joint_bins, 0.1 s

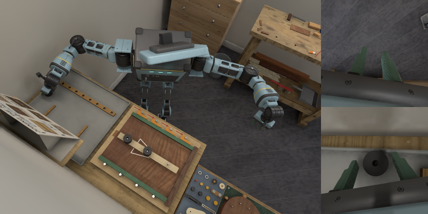R joints 126 117 -106 98 48 -85 -88, 191 -799 59, -16 -56 -81, -96 27 0, 68. L joints 127 77 -91 73 86 -103 -48, 449 633 157, -5 5 -100, -69 -73 0, 30. Torso joints 418. Base. Camera 938 -92 1267, -47 8 -88, 0 100 9

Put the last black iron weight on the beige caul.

133 128 119 127 125 131 130 159 128 128 128 128 128 128 128 70 128 128 128 128
